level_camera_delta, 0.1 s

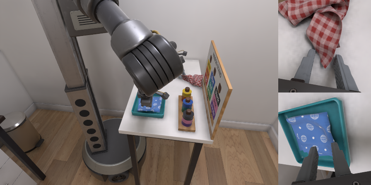R 18 575 621, 7 91 41, -17 41 -89, 24. L 258 652 965, 37 82 -44, -76 0 -64, 34. Base. Camera 1451, -4 63 77, 100 6 0

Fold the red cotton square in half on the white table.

R500500500 L500500500500500500488
